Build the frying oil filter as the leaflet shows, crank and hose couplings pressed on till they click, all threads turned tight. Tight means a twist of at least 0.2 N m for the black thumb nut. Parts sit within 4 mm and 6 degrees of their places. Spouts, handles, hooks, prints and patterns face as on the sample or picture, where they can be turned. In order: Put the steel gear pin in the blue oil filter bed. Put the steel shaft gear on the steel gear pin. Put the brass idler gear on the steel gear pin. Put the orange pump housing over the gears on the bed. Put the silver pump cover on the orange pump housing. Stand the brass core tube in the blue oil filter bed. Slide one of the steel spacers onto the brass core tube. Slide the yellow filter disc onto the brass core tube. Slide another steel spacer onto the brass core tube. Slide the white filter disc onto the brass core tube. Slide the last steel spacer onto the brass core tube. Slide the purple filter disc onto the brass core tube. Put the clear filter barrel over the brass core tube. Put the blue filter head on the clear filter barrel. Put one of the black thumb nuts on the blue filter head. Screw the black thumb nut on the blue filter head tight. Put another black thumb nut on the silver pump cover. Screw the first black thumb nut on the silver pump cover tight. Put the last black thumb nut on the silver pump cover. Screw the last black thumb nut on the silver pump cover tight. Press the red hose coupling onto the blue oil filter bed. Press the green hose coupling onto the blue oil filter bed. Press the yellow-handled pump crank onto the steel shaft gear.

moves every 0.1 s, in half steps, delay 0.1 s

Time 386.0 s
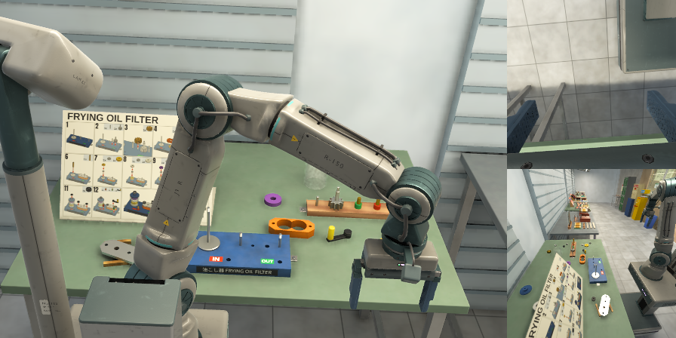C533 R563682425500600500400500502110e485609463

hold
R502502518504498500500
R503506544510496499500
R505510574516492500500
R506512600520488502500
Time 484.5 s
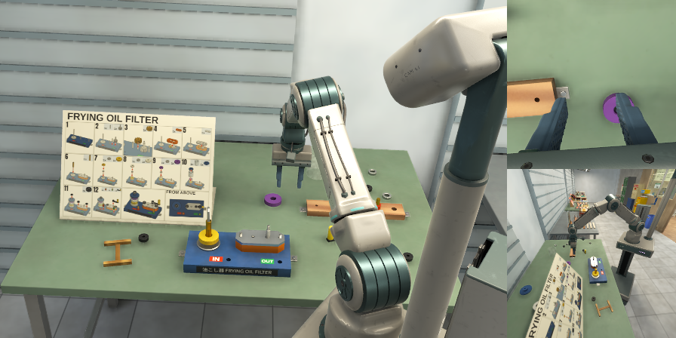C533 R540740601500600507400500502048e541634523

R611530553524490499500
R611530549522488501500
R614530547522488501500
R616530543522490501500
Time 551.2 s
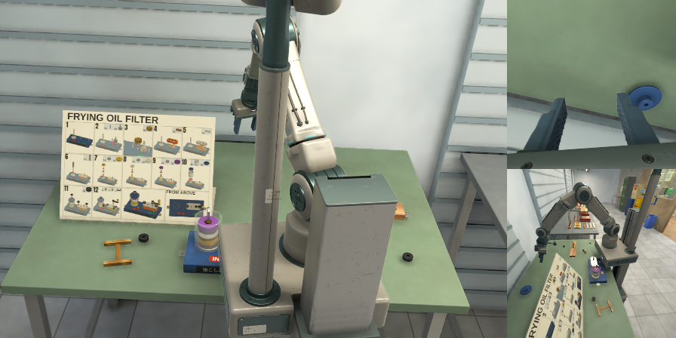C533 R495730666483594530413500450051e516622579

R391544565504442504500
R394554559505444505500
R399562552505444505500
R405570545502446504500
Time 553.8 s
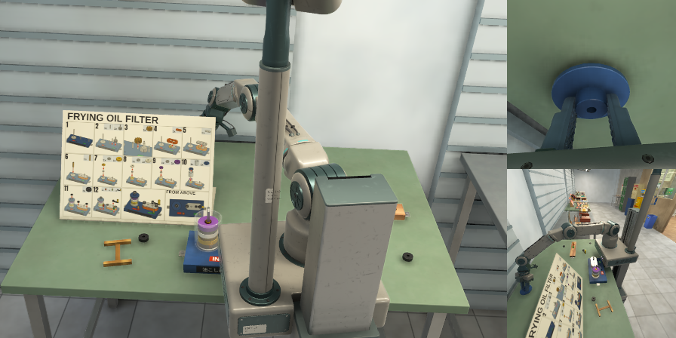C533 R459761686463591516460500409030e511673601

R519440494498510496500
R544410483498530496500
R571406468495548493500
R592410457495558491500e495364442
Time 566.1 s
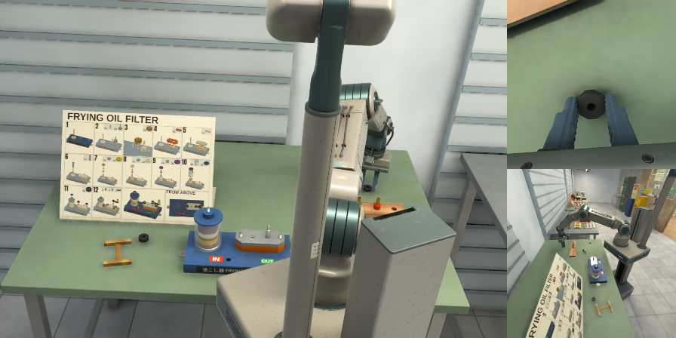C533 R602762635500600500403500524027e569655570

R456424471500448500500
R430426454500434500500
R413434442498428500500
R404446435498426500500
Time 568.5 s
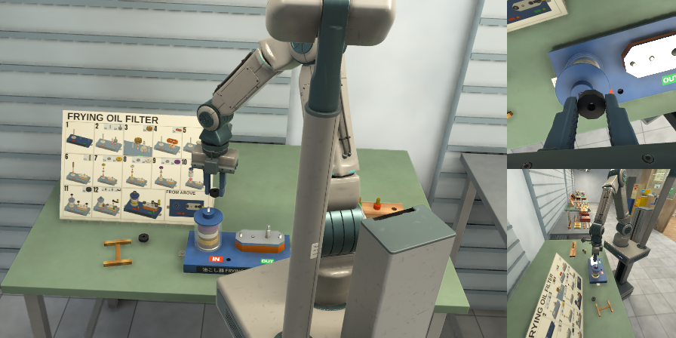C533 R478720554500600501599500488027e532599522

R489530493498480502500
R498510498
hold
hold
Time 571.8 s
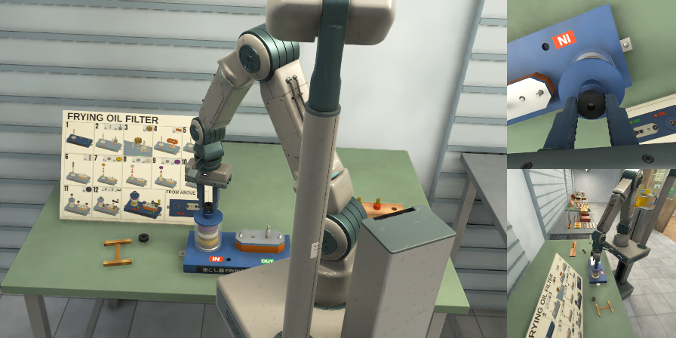C533 R477728554500600500412500547027e508601507

R500500504500612500500
R500500504502612500500
R500500504502612500500
R500498504502612500500
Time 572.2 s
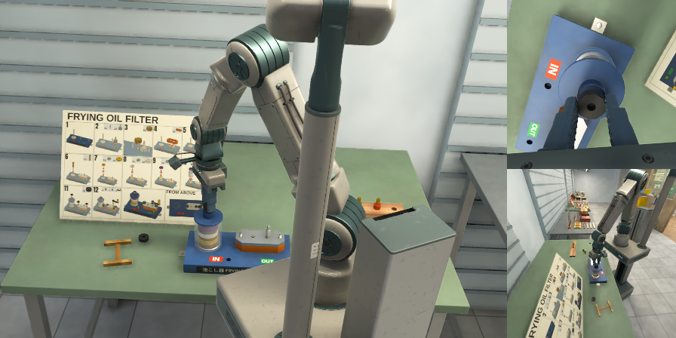C533 R477728554500600500477500597027e502603503

R500498504502612500500
R501498506502612500500
R501498506502604500500
R501498506502566498500
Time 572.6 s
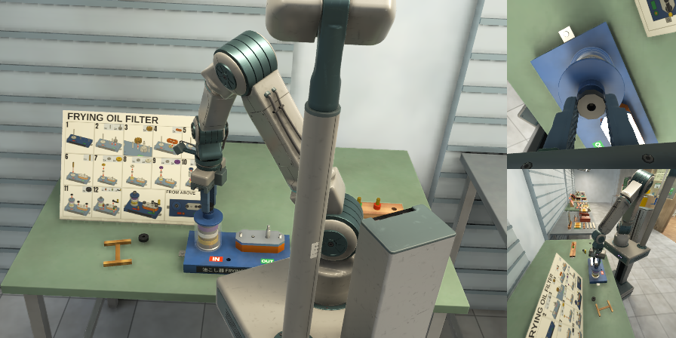C533 R477728553499600499548501588027e498604499

R501498506502524498500
hold
hold
R501498506502500500516
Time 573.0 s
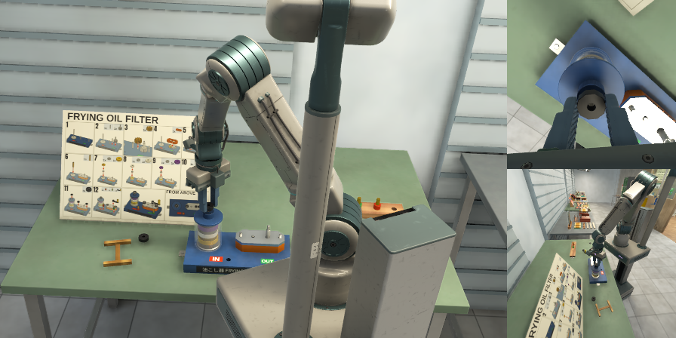C533 R477728553499600499572501570027e495605497

hold
R500498504502498498500
hold
R500500500500474500500
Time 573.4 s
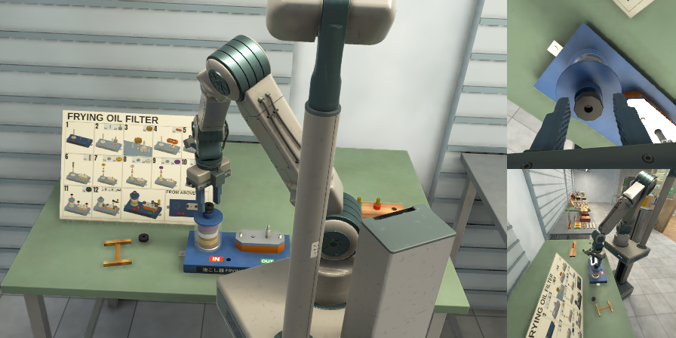C533 R477728554500600500572500570043e495605496

R502500502500430500500
R502500500498400500500
R500500498498390500500
R500500500500390500500
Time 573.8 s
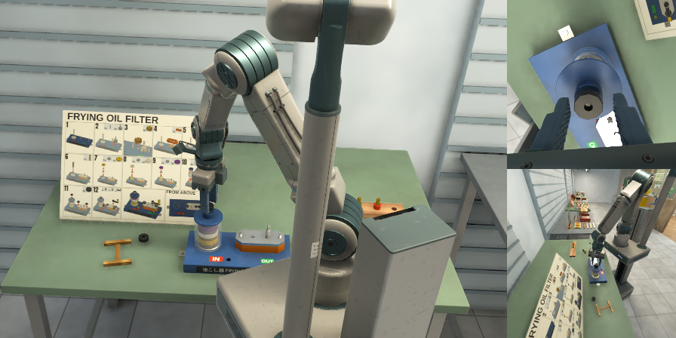C533 R477728554500600500514500599043e500603501

R500500500500390500500
R500500500498390500500
R500500500498390500500
R500500500498390500500
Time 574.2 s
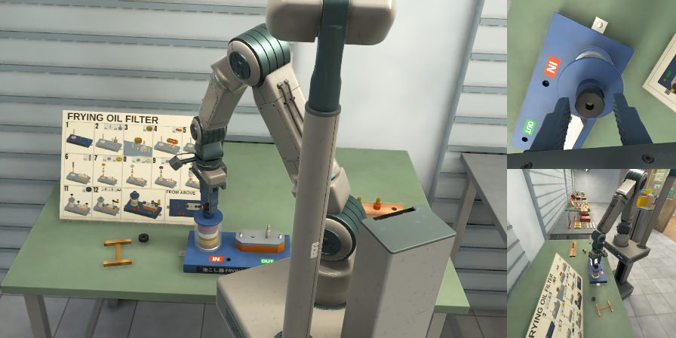C533 R477728554500600500444500583043e505602505

R500500498500390500500
R500500500500390500500
R500500500498390500500
R500500500498390500500
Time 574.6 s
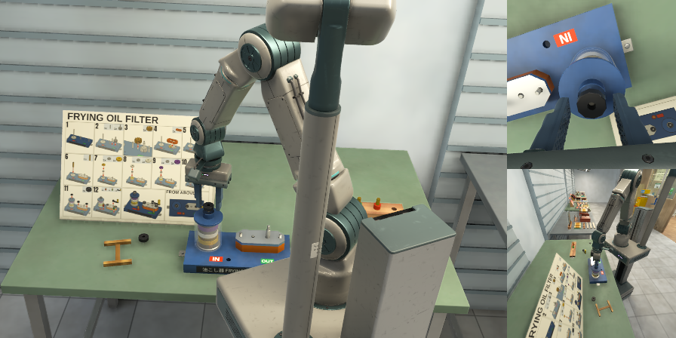C533 R477728554500600500400500504043e511601511

R500500500500390500500
R500500500500390500500
R500500500498390500500
R500500500498390500500
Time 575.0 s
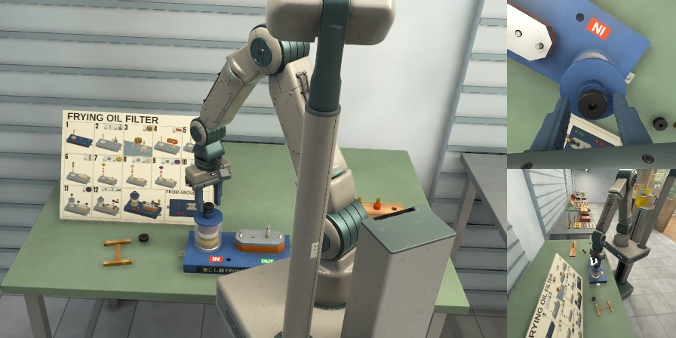C533 R477728554500600500430500428043e516600515

R502500500498390500500
R502500498500390500500e516502514
R500500500500390500500
R498500500498388500500
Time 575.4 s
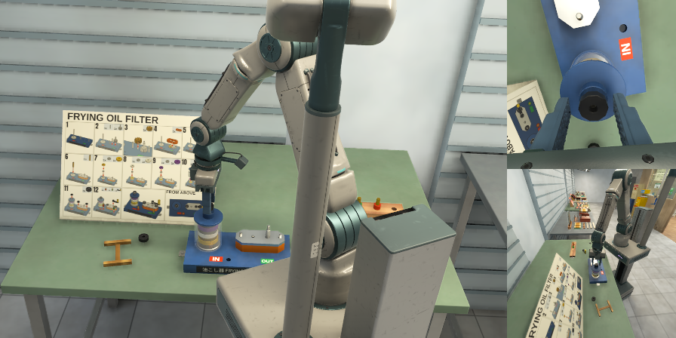C533 R477728554500600500496500400043e519601518

R500500500498388500500
R502500500500390502500
R500500498500390502500
R500500500498390500500
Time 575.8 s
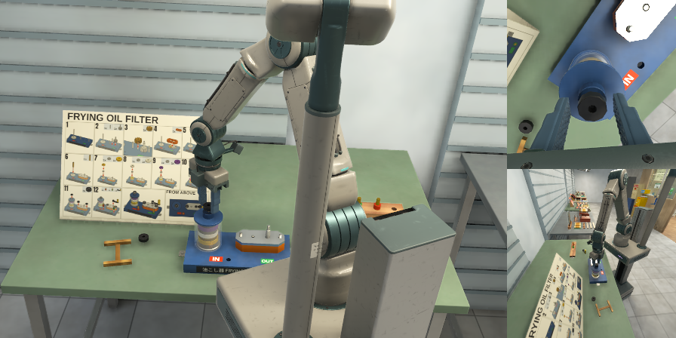C533 R477727554500600500579501439043e525601524

R500502500498390500500
R500500500500390500500
R500500500500390500500
R500500500498390500500e521508522
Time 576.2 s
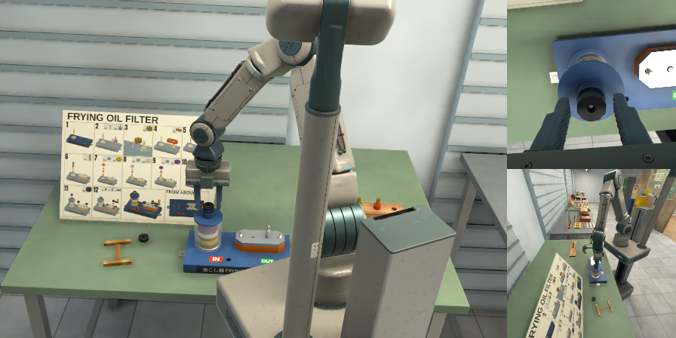C533 R477728554500600500598499517043e530603529

R500500500498390502500
R500500498500414502500
R500500500500460500500
R500500500500490500500
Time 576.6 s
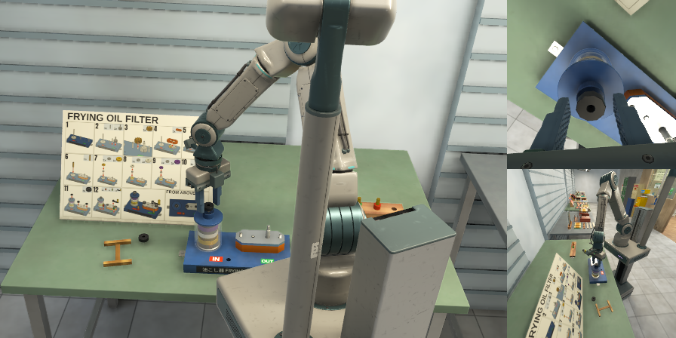C533 R477728554500600501572500569043e533605533

hold
hold
hold
R500500500500502500477
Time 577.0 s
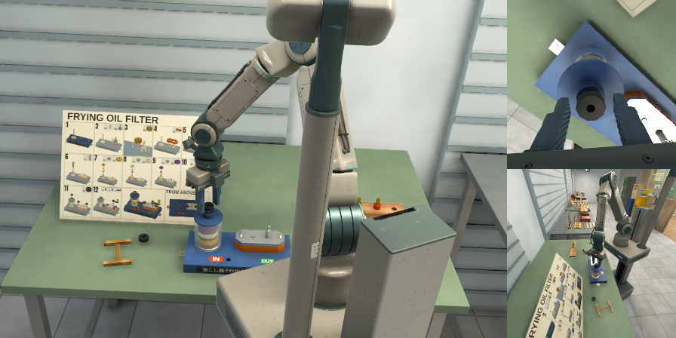C533 R477728554500600500571500570043e534605533

hold
hold
hold
R500500500500506500500
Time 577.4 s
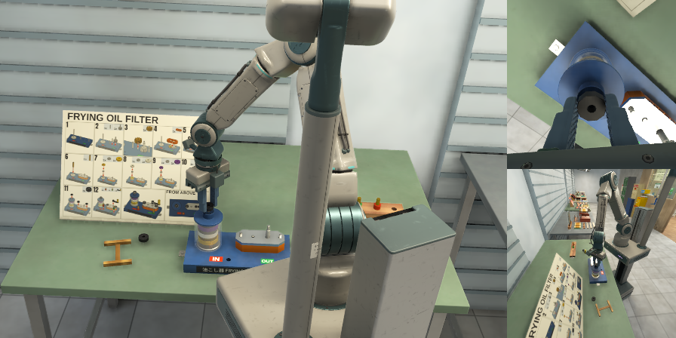C533 R477728554500600501572500570027e534605533

R500500500500546500492
R500500500500588500500
R500500500500606498500
R500500500500610498500
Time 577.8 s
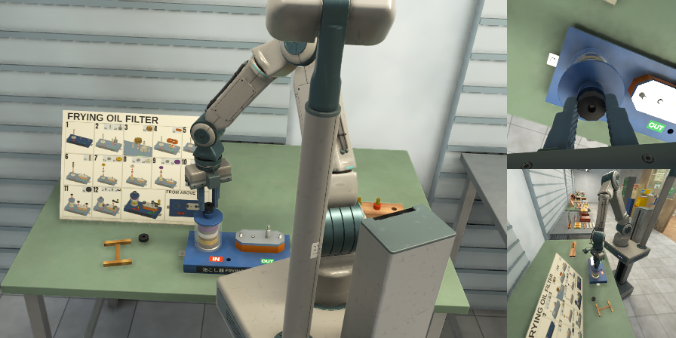C533 R477728554500600500595500532027e531604531

R500500500500612498500
R500500500500610498500
R500500500500610498500
R500500500500610498500
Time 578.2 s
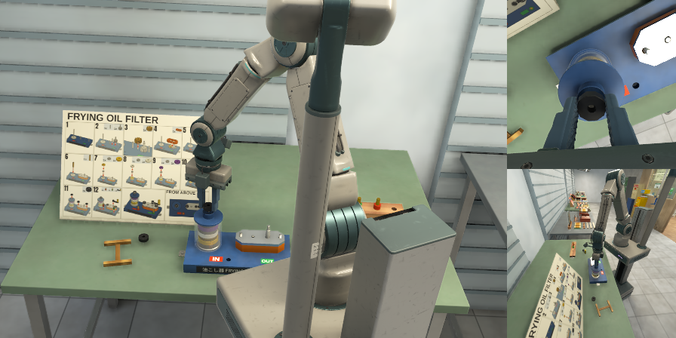C533 R477728554499600500582500442027e525602524

R500500500500610498500
R500500500500610498500
R500500502500610498500
R500500502500612498500
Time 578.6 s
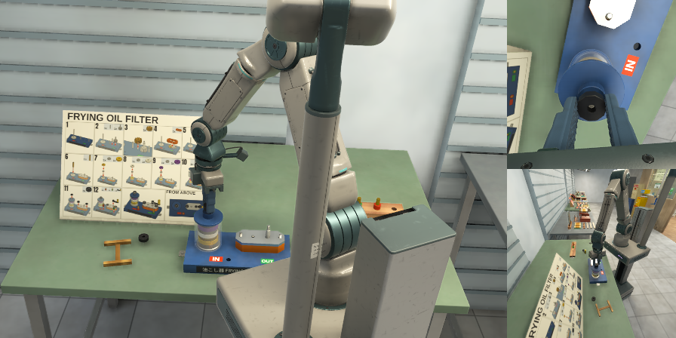C533 R477728554499600500512500401027e520601519

R500500502500612498500
R500500502500610498500
R500500502500610498500
R500500502500610498500
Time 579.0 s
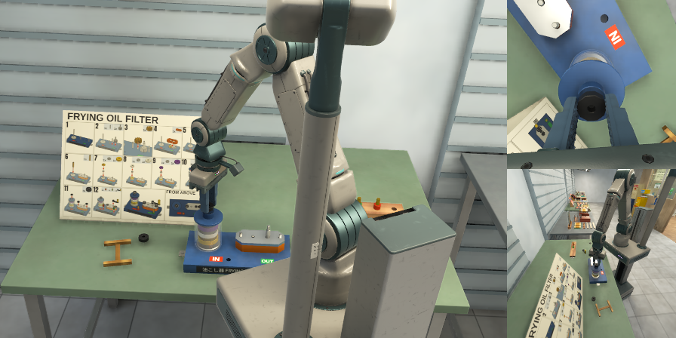C533 R477728554499600500434500425027e516600515

R500500502500610498500
R500500502500610498500
R500498502500610498500
R500498502500610498500
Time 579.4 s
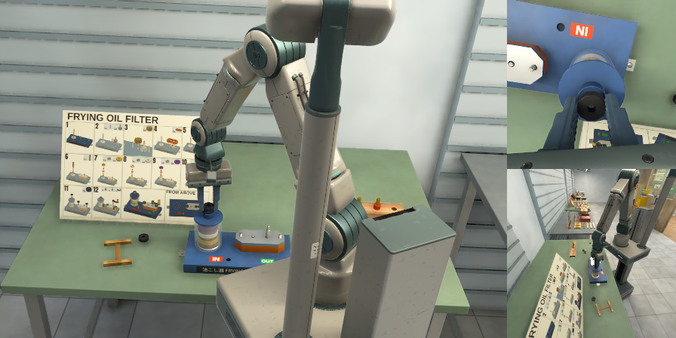C533 R477728554499600500400499498027e511601511

R500498502500612498500
R500498502500612498500
R500498502500610498500
R500498502500610498500
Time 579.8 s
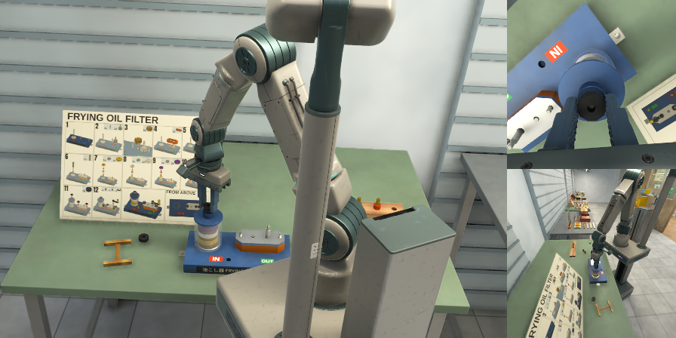C533 R477728554499600500425499566027e508601507

R500498502500610498500
R500498502500610498500
R500498502500610498500
R500498502502610498500
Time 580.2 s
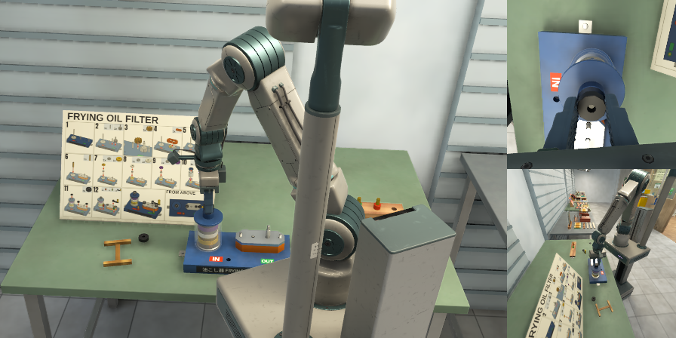C533 R477728554499600500509500600027e501603501

R500498502502610498500
R500496502502604500500
R500496502502564500500
R500496502500522498500
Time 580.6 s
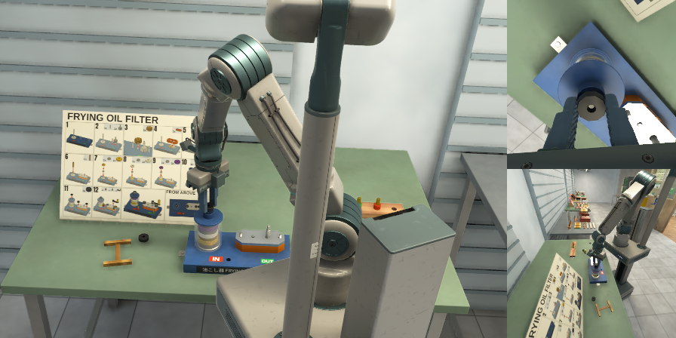C533 R477728554499600500571501571027e495605497

hold
hold
R500496502500498500516
hold
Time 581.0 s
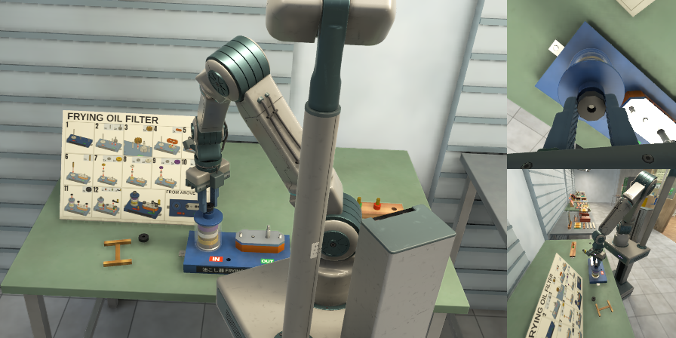C533 R477728554500600500572501569027e495606497

hold
hold
R502502500500492498500
R502502500500454498500
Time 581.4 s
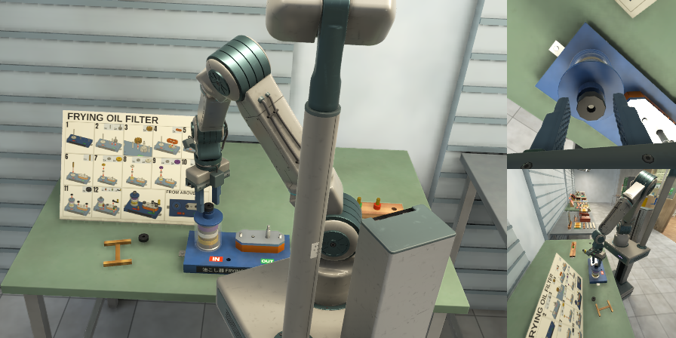C533 R477728554500600500570500571043e495605497

R500500498500412500500
R502500500500392500500
R502500500498390500500
R500500500498390500500
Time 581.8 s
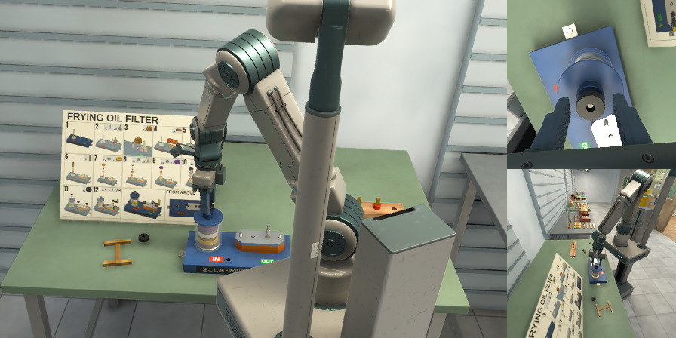C533 R477728554500600500504500600043e501603502

R500500500498390500500
R502500500498390500500
R500500500498390500500
R500500500498390500500
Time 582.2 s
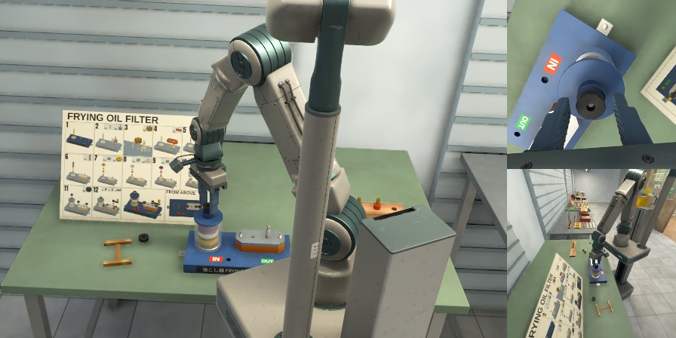C533 R477728554500600500428500570043e507602507

R500500500500390500500
R500500500500388500500
R500500500498388500500
R500500500498390500500
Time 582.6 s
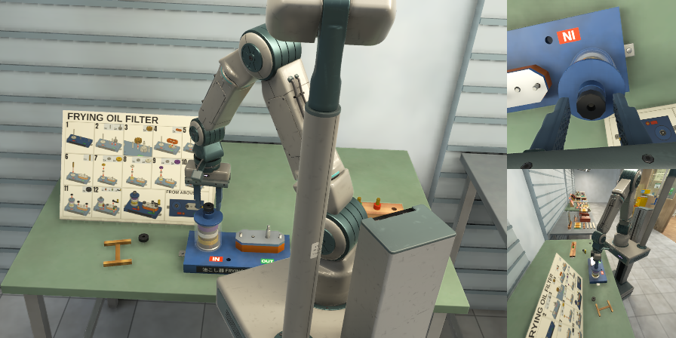C533 R477728554500600500400500493043e511601511

R500500500498390500500e516498516
R500500500498390500500
R500500500498390500500
R502500500498390500500
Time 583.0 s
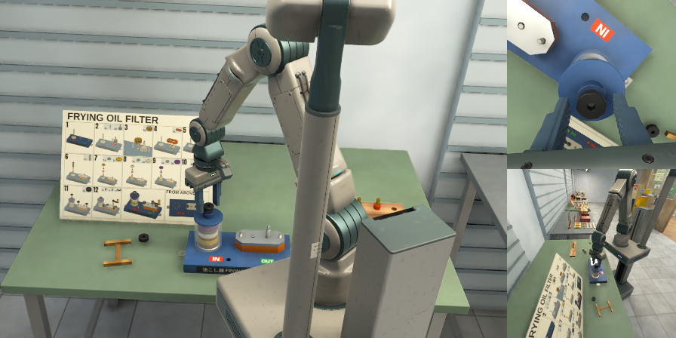C533 R477728554500600500438500421043e515601516

R502500500498390500500
R500500500498390502500
R500500500500390502500
R500500500500390500500
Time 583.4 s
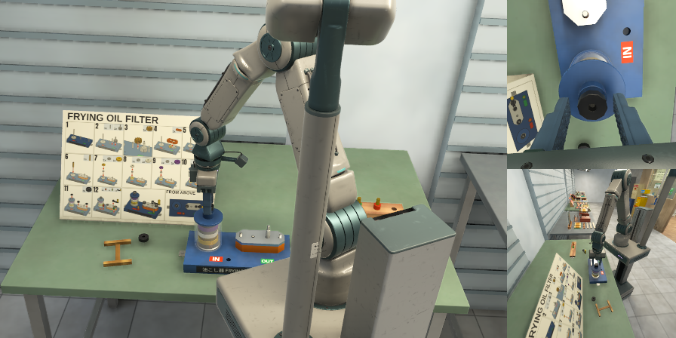C533 R477728554500600500517500401043e520601520

R500500500498390500500
R500500500498390500500
R502500500500390502500
R500500498500390502500
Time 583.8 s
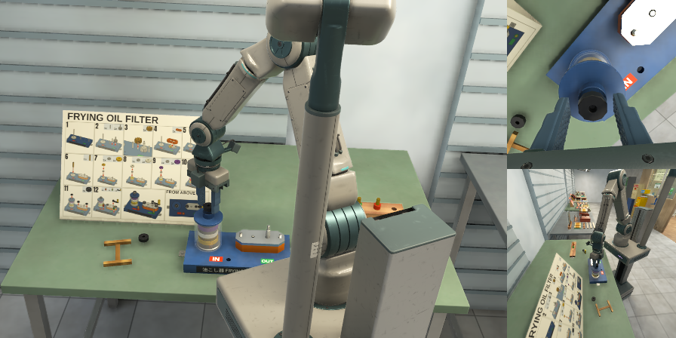C533 R477728554500600500579500438043e524602524

R500500500498390500500
R500500502498390500500e521508522
R500500500498390502500
R500500498500388502500
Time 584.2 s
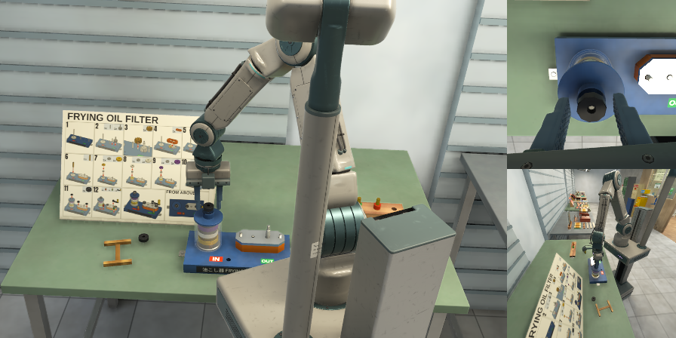C533 R477728554500600500599500517043e529603529

R500500500500396500500
R500500500500436500500
R500500500
hold
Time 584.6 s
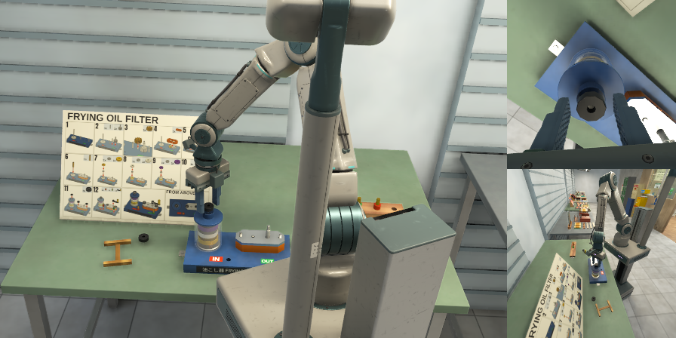C533 R477728554500600500571500570043e534605534

hold
R500500500500500500477
hold
hold
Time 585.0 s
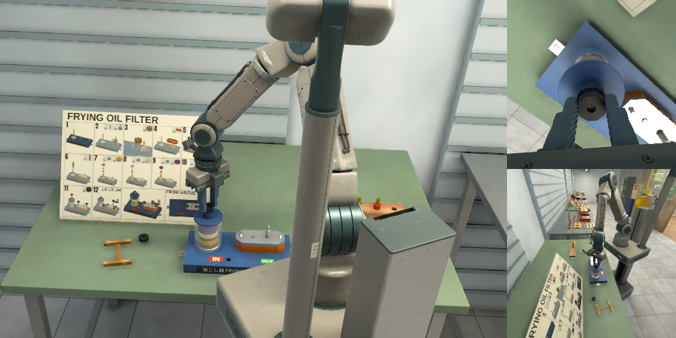C533 R477728554500600500571500570027e534605534

hold
R502500500500508500492
R502500500500546500500
R502500500500588500500
R500500500500608498500
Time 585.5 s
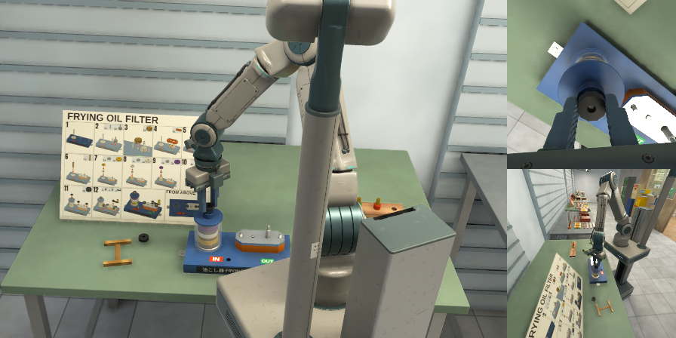C533 R477728554500600500581500559027e533605532

R500500500500612498500
R500500500502612498500
R500500500502610498500
R500500500502610498500
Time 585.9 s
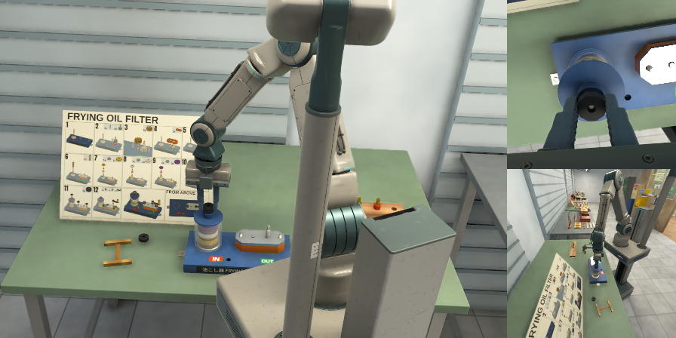C533 R477728554500600500595500470027e526602526

R500500500500610498500
R500500500500610498500
R500500500500610498500
R500500500500612498500
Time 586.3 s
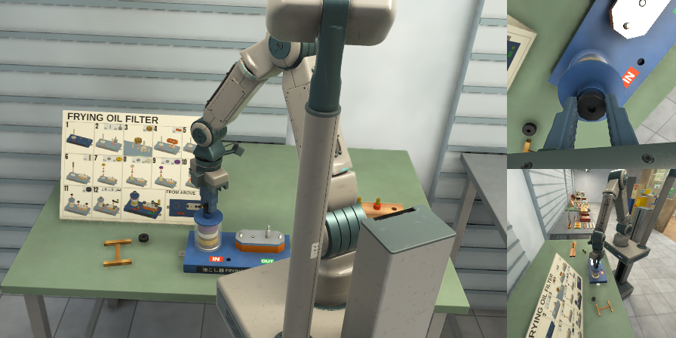C533 R477728554499600500542500409027e522601521

R500500502500612498500
R498500502500610498500
R498500502500610498500
R498500502500610498500
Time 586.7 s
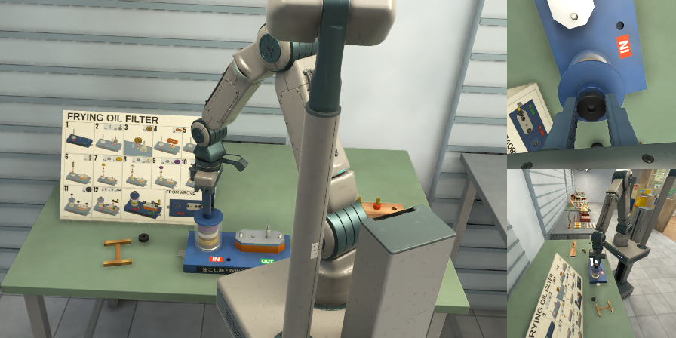C533 R477728554499600500470500404027e518601517

R498500502500610498500
R498500502500612498500
R500500502500612498500
R500500502500610498500
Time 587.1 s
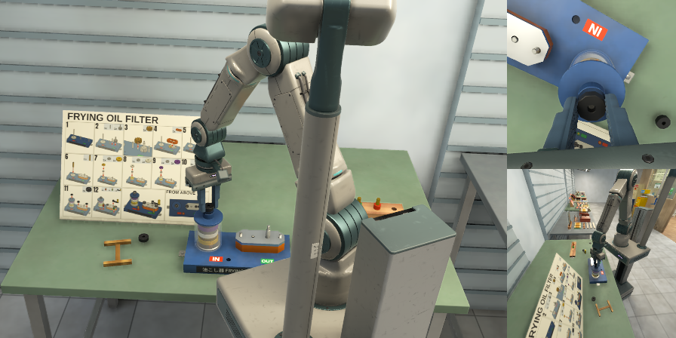C533 R477728554499600500405499468027e512601512

R500498502500610498500
R500498504500610498500
R500498504500610498500
R500498504500612498500
